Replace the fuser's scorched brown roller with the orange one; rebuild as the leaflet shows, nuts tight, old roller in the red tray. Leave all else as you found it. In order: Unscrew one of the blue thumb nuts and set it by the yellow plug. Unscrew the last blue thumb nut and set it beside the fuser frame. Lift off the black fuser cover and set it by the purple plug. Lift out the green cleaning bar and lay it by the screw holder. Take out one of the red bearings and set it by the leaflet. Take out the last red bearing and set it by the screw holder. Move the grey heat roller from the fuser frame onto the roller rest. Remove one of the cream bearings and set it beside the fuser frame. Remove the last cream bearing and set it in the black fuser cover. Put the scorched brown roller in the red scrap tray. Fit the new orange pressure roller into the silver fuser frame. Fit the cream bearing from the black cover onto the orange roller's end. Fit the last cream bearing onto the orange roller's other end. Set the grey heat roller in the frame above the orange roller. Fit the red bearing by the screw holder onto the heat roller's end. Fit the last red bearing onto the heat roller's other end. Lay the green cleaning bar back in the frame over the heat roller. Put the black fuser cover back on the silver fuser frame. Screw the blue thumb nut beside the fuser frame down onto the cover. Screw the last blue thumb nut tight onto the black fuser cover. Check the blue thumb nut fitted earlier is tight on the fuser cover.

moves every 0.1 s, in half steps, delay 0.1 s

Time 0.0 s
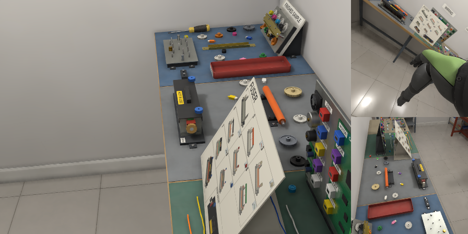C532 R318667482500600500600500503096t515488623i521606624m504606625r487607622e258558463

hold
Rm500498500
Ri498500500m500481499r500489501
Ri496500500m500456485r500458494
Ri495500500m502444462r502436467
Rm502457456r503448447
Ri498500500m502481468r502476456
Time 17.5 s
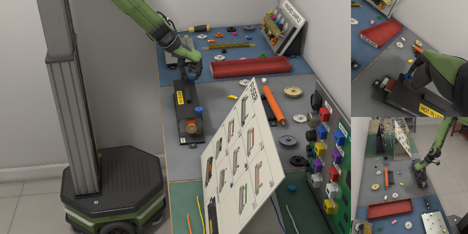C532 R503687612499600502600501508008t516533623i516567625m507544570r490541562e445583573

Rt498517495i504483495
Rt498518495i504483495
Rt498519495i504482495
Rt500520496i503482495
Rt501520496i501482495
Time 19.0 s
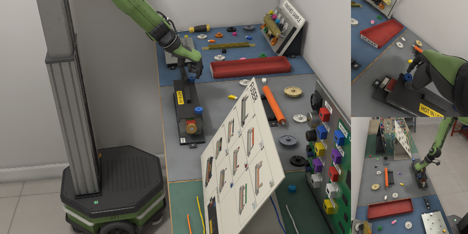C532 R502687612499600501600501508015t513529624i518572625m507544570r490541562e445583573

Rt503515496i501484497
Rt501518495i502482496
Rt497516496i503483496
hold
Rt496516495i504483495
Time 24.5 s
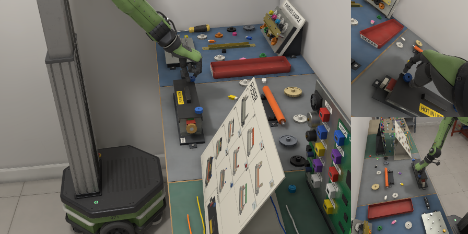C532 R503687612499600501600501508004t499536624i531564625m507544570r490541562e445583573

Rt516493500i485506500
Rt513497500i487502500
Rt508505498i494494499
Rt503514497i500486498
Rt501518495i502482496
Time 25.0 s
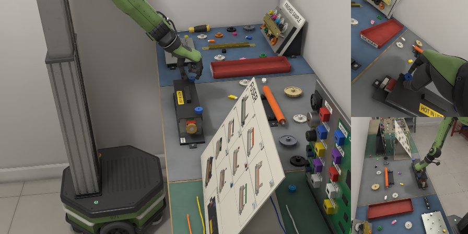C532 R503687612499600501600501508011t517531623i515569625m507544570r490541562e445583573

Rt497516496i502483496
Ri503484495
Rt497516495i504483495
Rt497517495i505483495
Rt497518495i504483495
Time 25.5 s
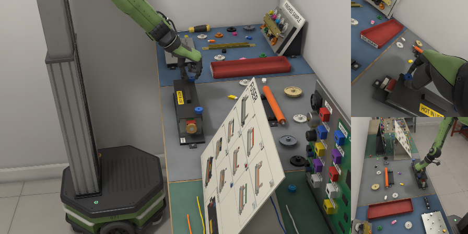C532 R502687612499600502600501508008t513533624i517567625m507544570r490541562e445583573

Rt499519495i504482495
Rt500520496
Rt502520496i501482495
Rt504520496i499483495
Rt497503500i504499500
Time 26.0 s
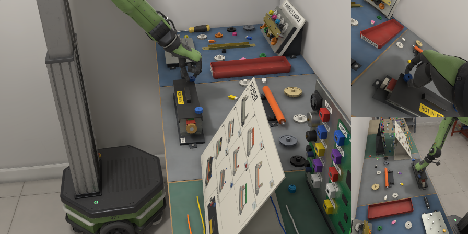C532 R502686612499600501600501508002t504536624i526562625m507544570r490541562e445583573

Rt496499500i504502500
Rt497497500i504504500
Rt501495500i499506500
Rt508492500i492508500
Rt515492500i486507500
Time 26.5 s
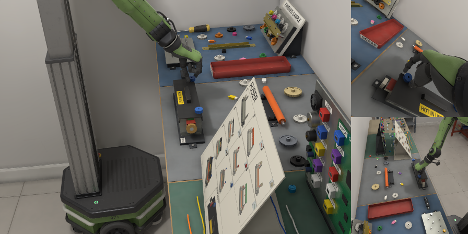C532 R503687612499600501600501508006t501535624i530566625m507544570r490541562e445583573

Rt515494500i486504500
Rt510501499i491498499
Rt504511497i497489498
Rt501518495i501482496
Rt497517495i503483496
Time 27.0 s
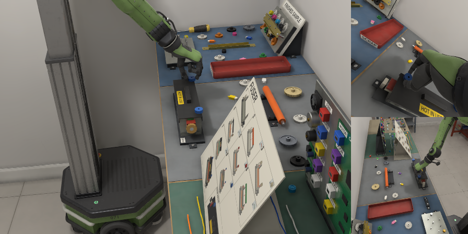C532 R503687612499600501600501508009t517532623i515568625m507544570r490541562e445583573

hold
Ri504483495
Rt498517495i504483495
Rt498518495i504483495
Rt498519495i504482495
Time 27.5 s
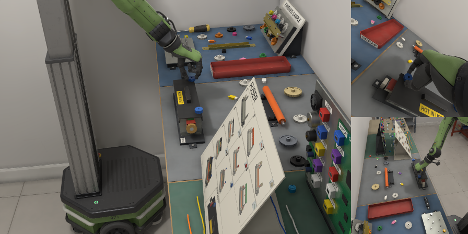C532 R502687612499600502600501508007t511533624i519566625m507544570r490541562e445583573

Rt500520496i503482495
Rt501520496i501482495
Rt503520496i499483495
Rt497503500i503498500
Rt497500500i504501500
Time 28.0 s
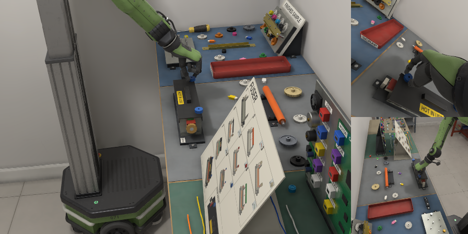C532 R502686612499600501600501508000t502538624i527562625m507544570r490541562e445583573

Rt497498500i505503500
Rt499497500i502504500
Rt505494500i495507500
Rt512492500i488508500
Rt516493500i485506500
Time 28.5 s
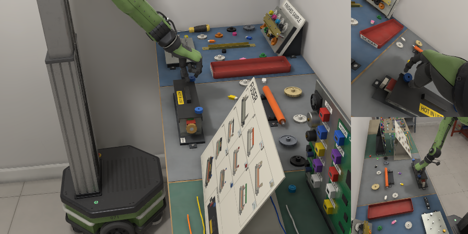C532 R503687612499600501600501508008t503533624i528568625m507544570r490541562e445583573

Rt512498499i489501499
Rt507507498i495492499
Rt502515496i500484497
Rt501518495i502482496
Rt497516496
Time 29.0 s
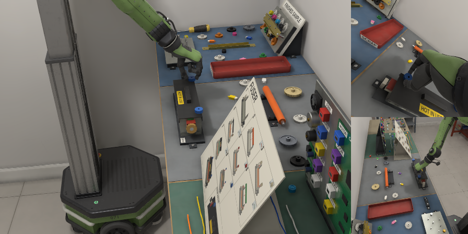C532 R503687612499600501600501508009t517532623i515567625m507544570r490541562e445583573

Ri503484496
Rt496516495i504483495
Rt497517495i505483495
Rt498518495i505482495
Rt499519495i504482495
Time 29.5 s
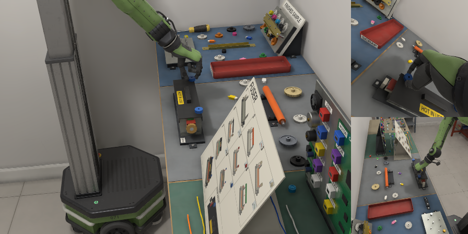C532 R502686612499600502600501508007t510533624i520566625m507544570r490541562e445583573

Rt501520496i502482495
Rt503520496i500482495
hold
Rt497502500i504500500
Rt496499500i505503500
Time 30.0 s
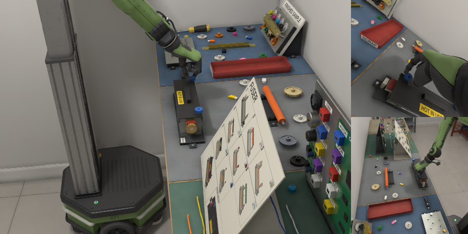C532 R502686612499600501600501508000t502538624i527561625m507544570r490541562e445583573

Rt497497500i504504500
Rt502495500i498506500
Rt510492500i491508500
Rt515493500i485507500
Rt514496500i486503500
